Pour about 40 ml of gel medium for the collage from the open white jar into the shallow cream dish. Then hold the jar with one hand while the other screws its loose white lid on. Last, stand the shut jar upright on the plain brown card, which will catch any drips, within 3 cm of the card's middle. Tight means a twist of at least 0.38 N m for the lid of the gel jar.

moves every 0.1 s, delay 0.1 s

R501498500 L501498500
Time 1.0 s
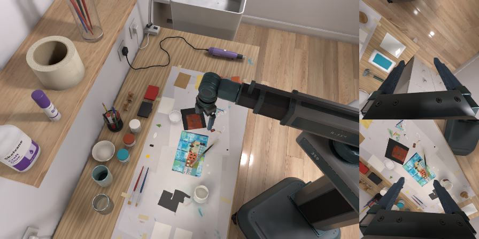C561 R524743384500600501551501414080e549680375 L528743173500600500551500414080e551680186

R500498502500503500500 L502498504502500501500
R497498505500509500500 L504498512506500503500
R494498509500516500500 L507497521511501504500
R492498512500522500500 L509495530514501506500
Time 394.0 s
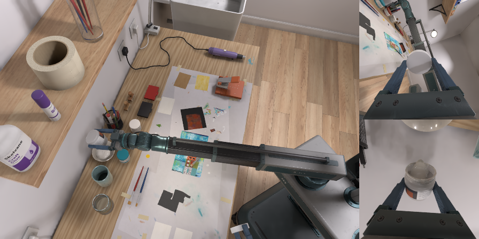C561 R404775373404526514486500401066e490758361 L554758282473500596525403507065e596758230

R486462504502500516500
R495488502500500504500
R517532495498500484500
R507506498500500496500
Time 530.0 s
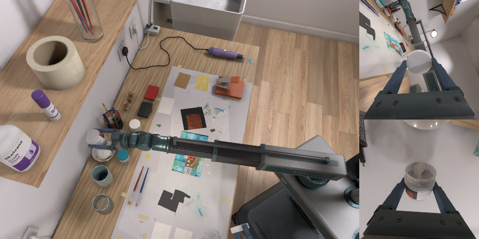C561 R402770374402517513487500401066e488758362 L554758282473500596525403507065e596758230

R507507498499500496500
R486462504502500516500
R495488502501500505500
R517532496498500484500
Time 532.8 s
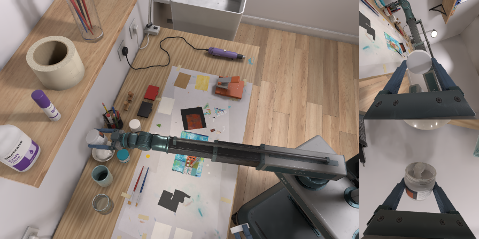C561 R402770374402518513487499401066e488758362 L554758282473500596525403507065e596758230

R507506498500500496500
R486462504502500517500
R495488502501500505500
R517532496498500484500
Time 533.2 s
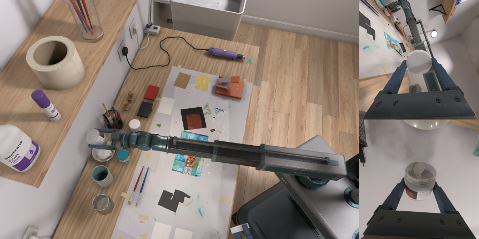C561 R402770374402517513487500401066e488758362 L554758282473500596525403507065e596758230

R507507498499500496500
R486462504502500516500
R495488502501500505500
R517532496498500484500
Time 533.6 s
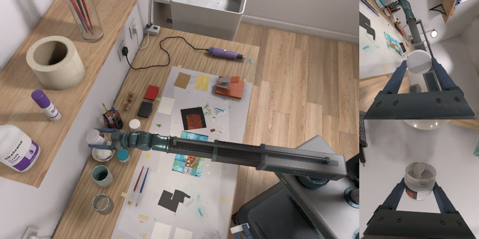C561 R402770374402517513487500401066e488758362 L554758282473500596525403507065e596758230

R507507498499500496500
R484460504502500517500
R488476504502500510500
R506517499499500491500
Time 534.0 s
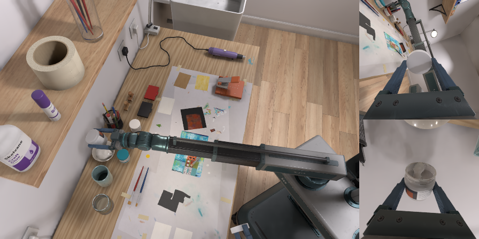C561 R401768374402515513487500401066e488758362 L554758282473500596525403507065e596758230

R513525497498500487500
hold
hold
hold
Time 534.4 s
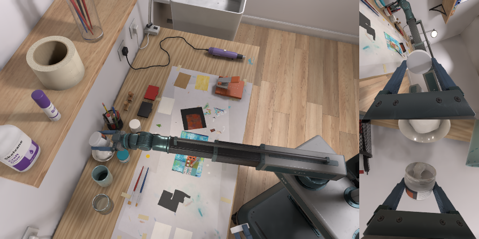C561 R404775374404526513487499401066e489758362 L554758282473500596525403507065e596758230

hold
hold
hold
hold
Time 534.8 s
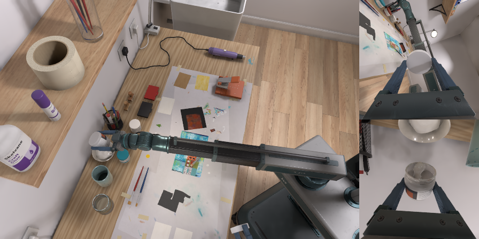C561 R403775374404526513487499401066e489758362 L554758282473500596525403507065e596758230

hold
R493474502502500511500
R488460503503501518500
R504498499500500500500
